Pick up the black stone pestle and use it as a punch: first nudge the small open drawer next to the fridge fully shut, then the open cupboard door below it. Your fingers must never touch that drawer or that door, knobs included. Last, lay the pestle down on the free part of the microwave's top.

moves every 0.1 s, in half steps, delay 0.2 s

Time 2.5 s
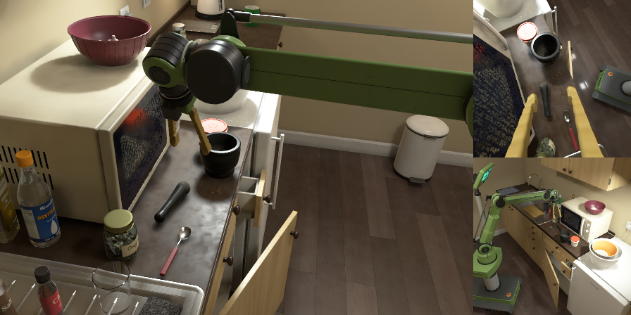C534 R479641467511593535593503463063e608569394

R465590508
R473580505500500500500
R482562502
R489542500
R497522497
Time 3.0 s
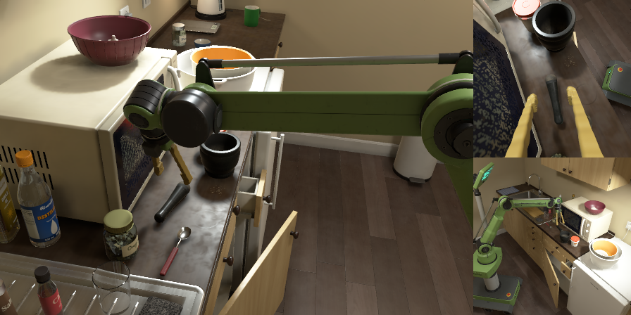C534 R468665470512592536592503461063e594577398

hold
R501500499
hold
hold
hold
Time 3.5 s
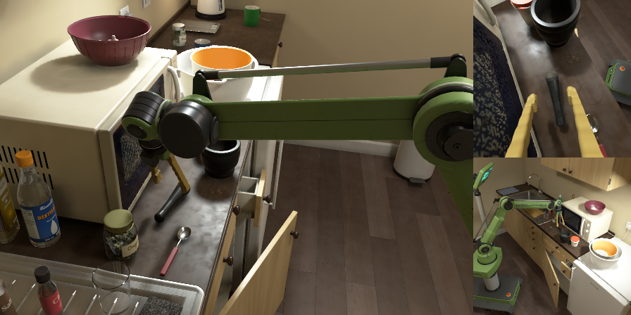C534 R467669470512593536592503461063e592579399

hold
hold
R503496497
R501494496
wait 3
R504510496500500500492
R505524494500500500485
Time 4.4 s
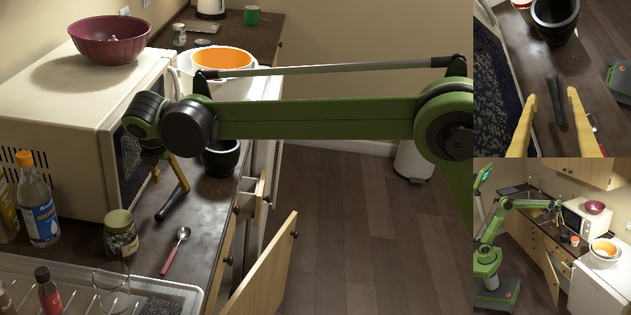C534 R467669469512593536592503461063e592579399

R505534491
R504536493
R503536494
R501532496
R500526497
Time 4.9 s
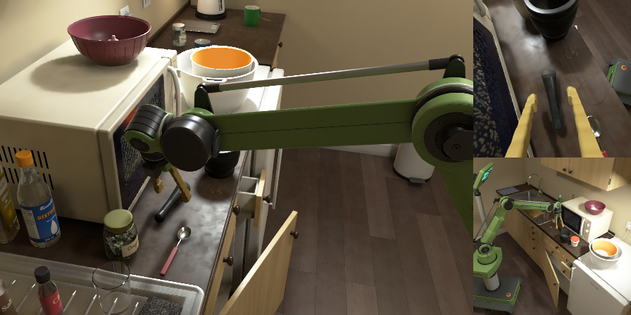C534 R468677468512593536592503461062e591579399

R501520499
R501512499
hold
hold
R501498499500500500460
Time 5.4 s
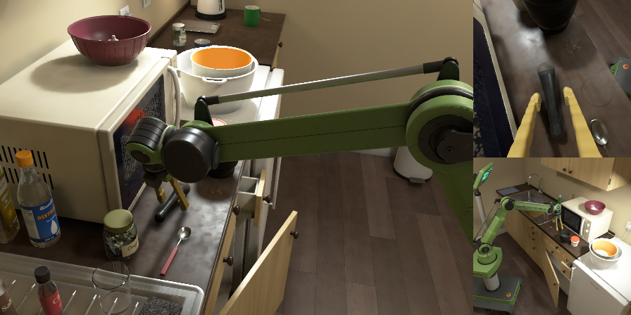C534 R468683468512593536592503461048e589581399

R501498499500500500460
R501498499500500500460
R501496499500500500460
R501496499500500500460
hold
hold
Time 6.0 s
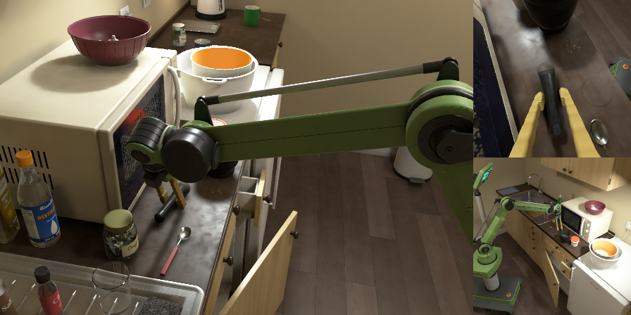C534 R468683468512593536592503461028e589581399

R500498497
hold
hold
hold
hold
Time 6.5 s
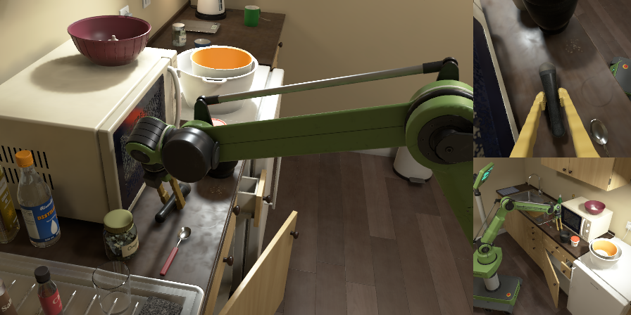C534 R468683468512593536592503461026e589581399

R503482497
R507464498
R520442496
R534430496501498501500
R555438494500486500500
R573460494500472500500
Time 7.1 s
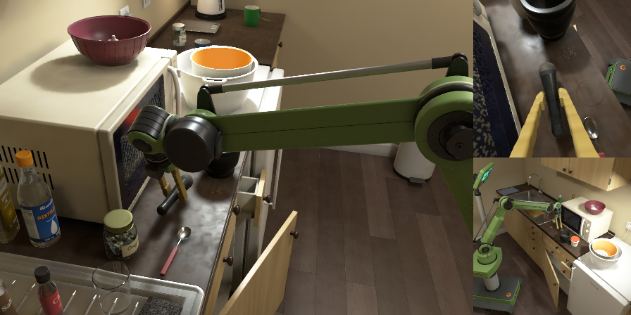C534 R471675468512593535592503461026e592578398

R588478494501466499500
R597488492500464497500
R600494495500464497500
R600496497500464497500
R598500503500464497500
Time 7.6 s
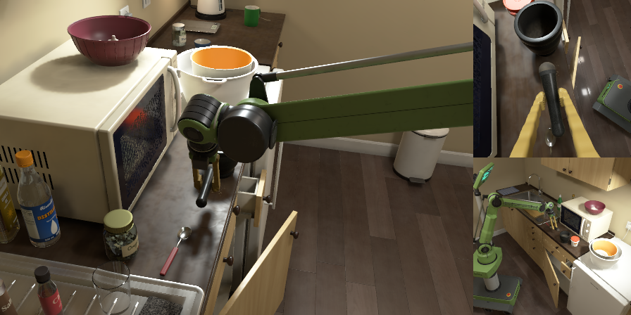C534 R493668467502593537599503488026e615565392

R594506513500466497500
R589514522500466497500
R585518529500466497500
R575524537500464497500
R565526538501464499500
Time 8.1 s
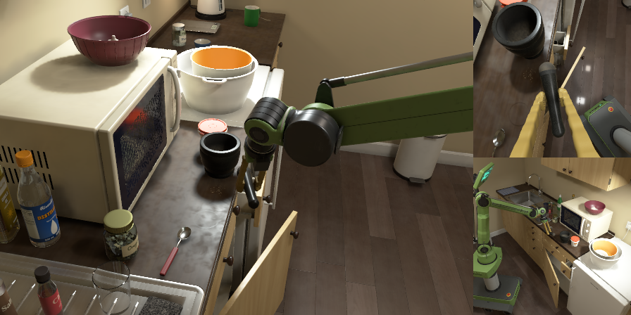C534 R518671471491593536598501521026e640558386

R557530544501466499500
R557532550500466497500
R553538557500464497500
R552542562500464497500
R551546566501464499500
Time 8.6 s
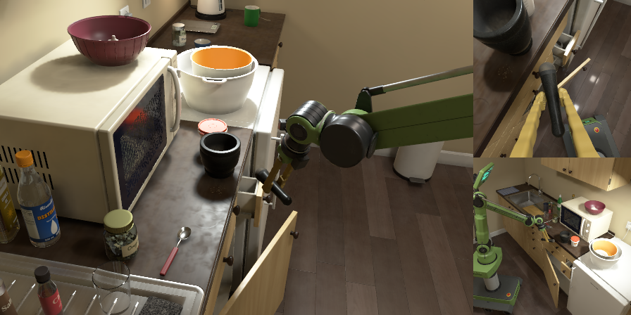C534 R534680484481593530585501553026e648557385

R549548570501464499500
R549548570501466499500
R548548572500466497500
R548548572500464497500
R548548572500464497500
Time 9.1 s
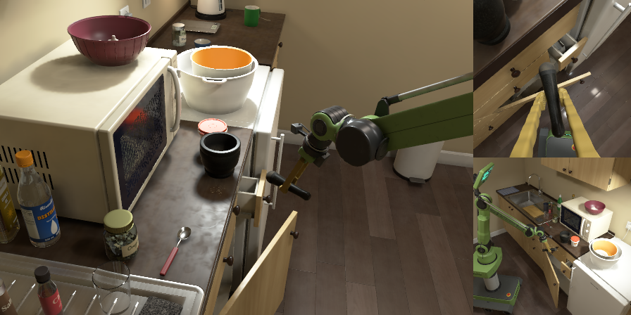C534 R547694502472594522563501578026e644558395

R548550569501464499500
R545552566501464499500
R538556559500464497500
R529562551500466497500
R517574546501476499500
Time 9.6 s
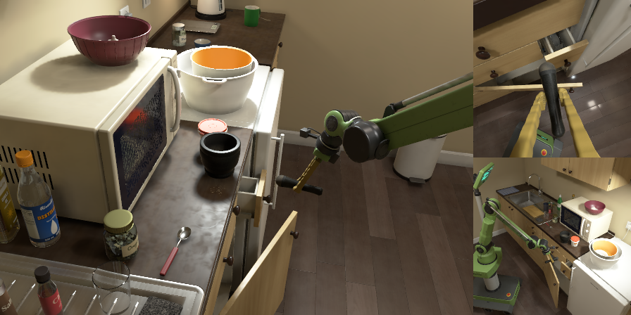C534 R559709522467594511533501594026e638564415

R509582538501488499500
R497582524
R491574513
R489552506
R493530502
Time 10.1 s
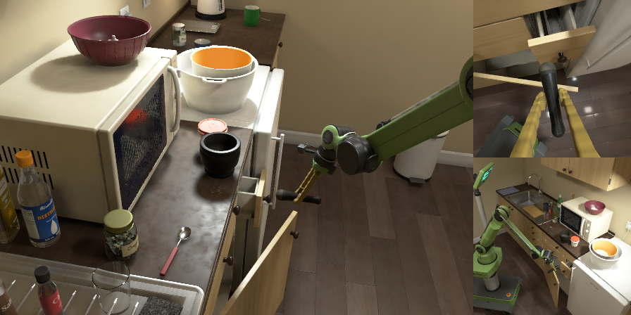C534 R561731532467594506518500598026e630576436

R496512499
R499502499
hold
hold
R486498501
R472498504500498500500
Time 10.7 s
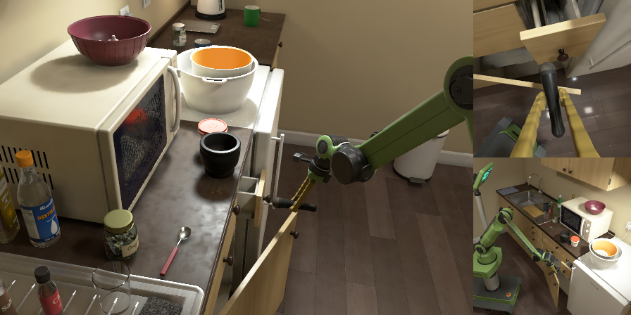C534 R559737532468594506518500598026e626580442

R463500504
R461498504
R461496504
R462496506
R462496506
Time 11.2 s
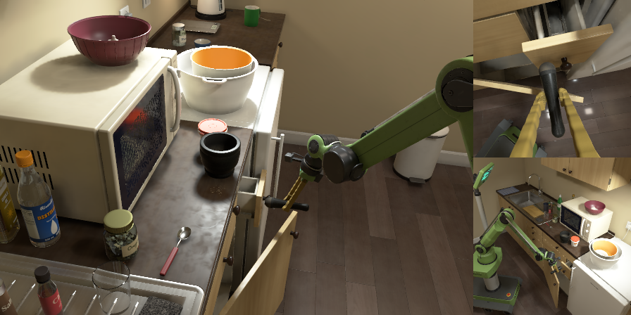C534 R552738534468595506518500598026e623583443

R462496506500500503500
R463496507
R463496507
R469496504501500501500
R476496502
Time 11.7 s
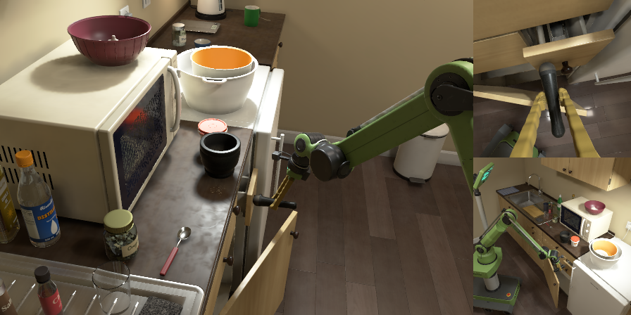C534 R542738535468594505518500598026e618585444

R480496504
R480496504
R482496502
R482496502
R485494502
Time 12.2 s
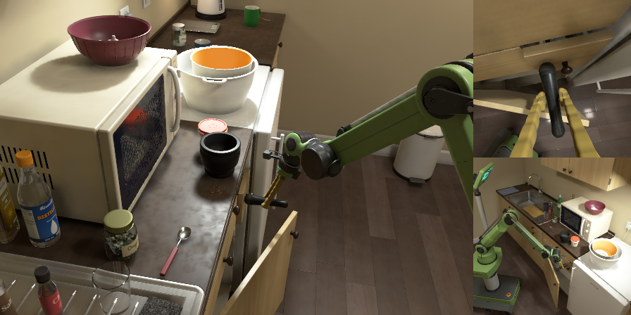C534 R535738537467594506517500598026e615587445

R487496502
R492496500
hold
hold
hold
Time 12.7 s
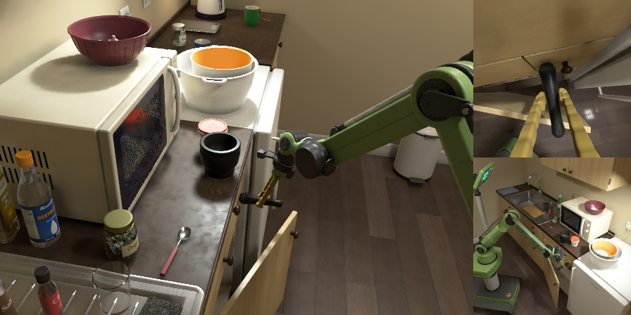C534 R531738537467594506518500598026e613588445

R515496492
R535496483500502500500
R561494475500506497500
R579494467498506496500
R595496460497506494500
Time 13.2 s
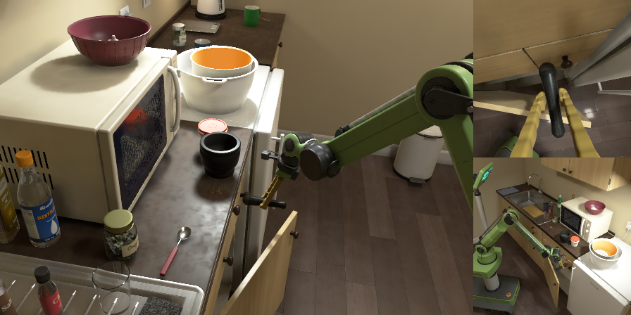C534 R536738535468594506519500598026e615587444

R603496456497508494500
R604498455498508493500
R603506456498508493500
R595528460497510492500
R584552466497512492500
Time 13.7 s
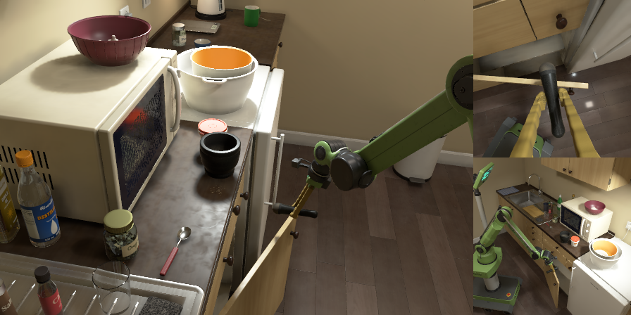C534 R562738524472596507526500597026e625578438

R554580477497510492500
R531598487497510492500
R513598495498508493500
R506586497498506496500
R501562499498504496500
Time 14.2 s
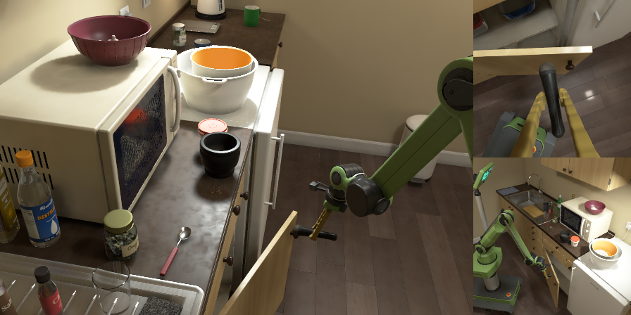C534 R578758518479597508535500594026e626583446

R500538500
R501514499499502499500
R501502499
hold
hold
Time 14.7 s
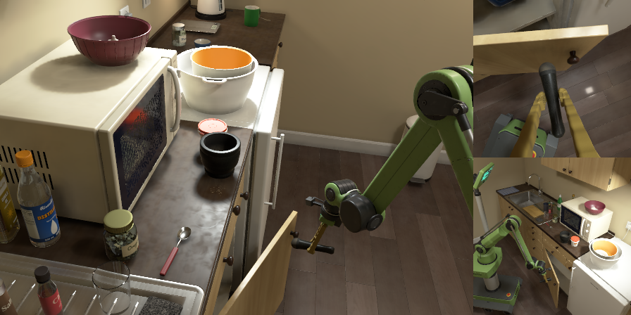C534 R578771518482598507538500593026e620594456

R488496508
R472496515
R461498521500498500500
R456496527501496501500
R455496531501494501500
R455496531501492501500
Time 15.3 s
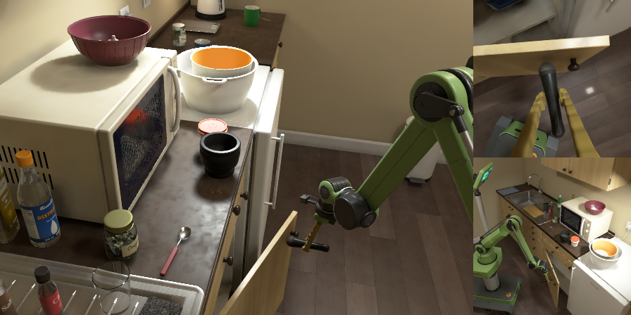C534 R573771521482598507538500593026e617596456

R454496529501492501500
R450496527501492501500
R451496526501492501500
R454496526501494501500
R458494521501494501500
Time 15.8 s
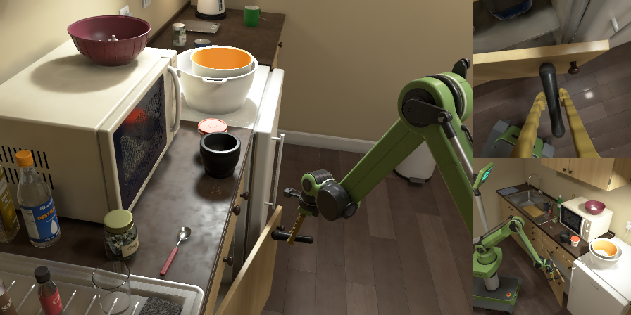C534 R560771529482598506531500595026e612600458

R465496517
R472496512501496501500
R476496511500496503500
R478496509499496501500
R478496509500496500500
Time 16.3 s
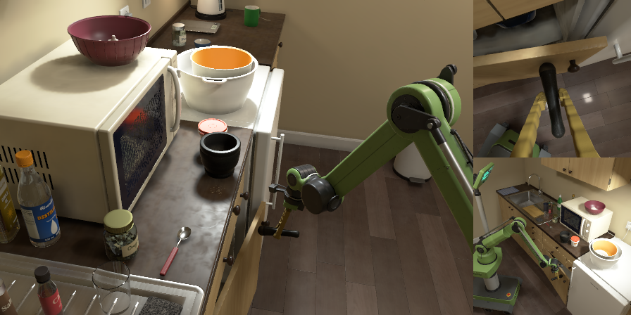C534 R549771535481598505526500597026e608604459

R476496508
R476496508501498501500
R478496509501496501500
R478496509
R476496508500496500500
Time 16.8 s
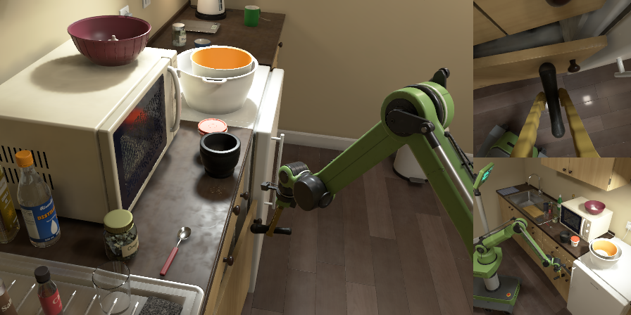C534 R542771537481598505523500597026e605606459

R476496508
R476494508501496501500
R478496507501496501500
R479496505
R482496505500498500500
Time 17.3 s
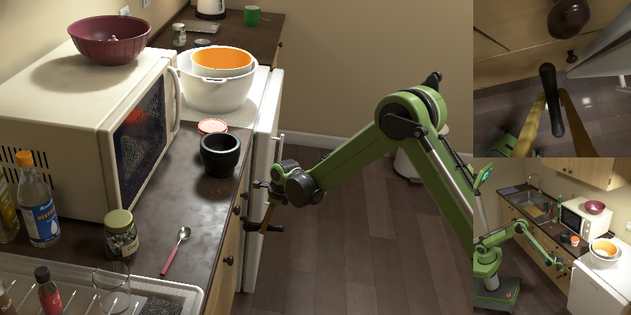C534 R536771540481598504520500598026e603609460

R501494501
R522496496
R544496491
R551496490
R545496490
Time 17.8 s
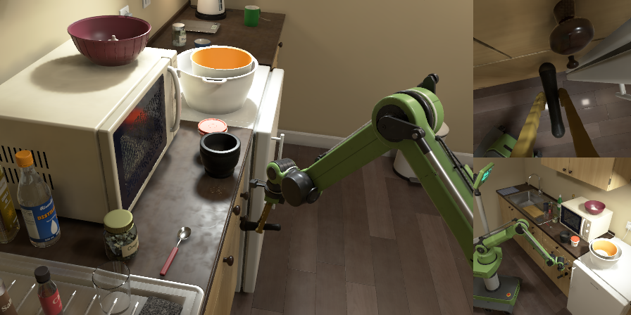C534 R535771541481598504518500598026e602610460

R531496493
R515496495
hold
hold
hold
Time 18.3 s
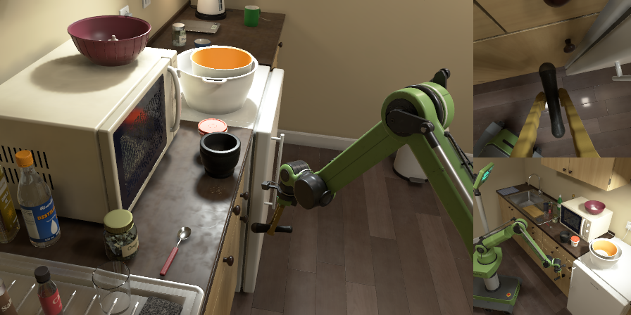C534 R544771539481598504518500598026e606606460

hold
R501496501
hold
hold
R500496500
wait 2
R501494499
R501488499e491518516
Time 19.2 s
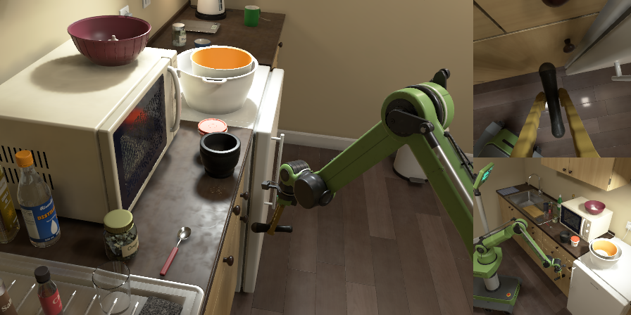C534 R544771539481598504518500598026e606607460

R501474499e491504516
R501460499e491490516
R500450500e492482514
R500444500e491478513
R501448499e492482514
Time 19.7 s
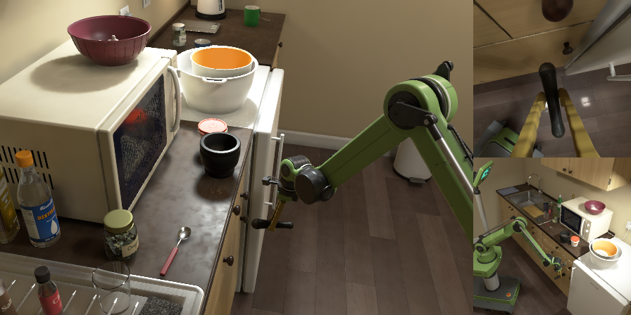C534 R544765539481598504518500598026e607602460

R501458499e491490516
R500464500e489494517
R501464499e488494519
R501464499e488494519
R500466500e488494519
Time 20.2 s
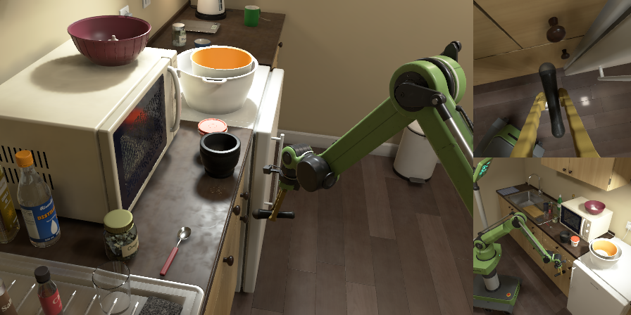C534 R544754539481598504518500598026e607591459

R500458500e488488519
R501456499e489486517
R501458499e489488517
R501468499e485494522
R501480499e485508522
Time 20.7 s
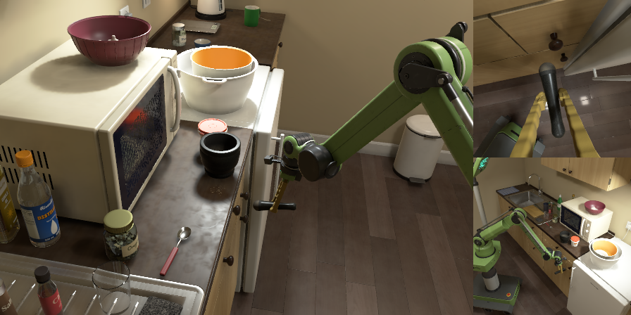C534 R544744539481598504518500598026e607581460

hold
hold
hold
hold
R500480494
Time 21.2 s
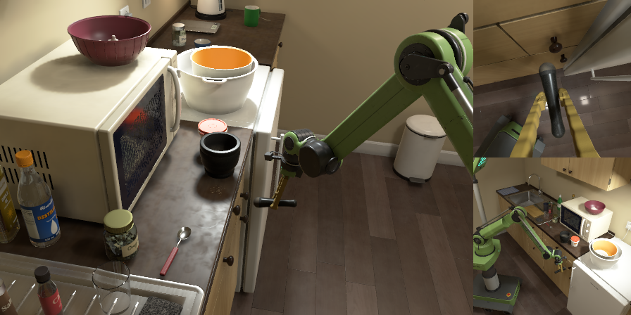C534 R544741539481598504518500598026e606577460

R498460487500498503500
R498436479502498504500
R496416475500500506500
R494400468500500506500
R494394465502500507500
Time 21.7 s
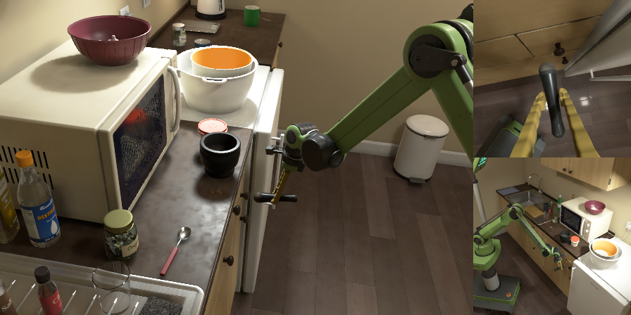C534 R544732536479598504517500598026e608571456

R494392465502500507500
R496392466502500507500
R496392466502500507500
R494392465502500507500
R492392465500500506500
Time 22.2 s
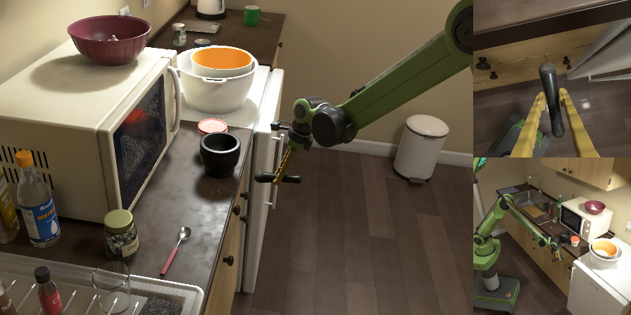C534 R542704527474596505517500598026e617552439

R489394465500500506500
R484396461502500507500
R480396460503500508500
R473396459500500508500
R469400457500500508500
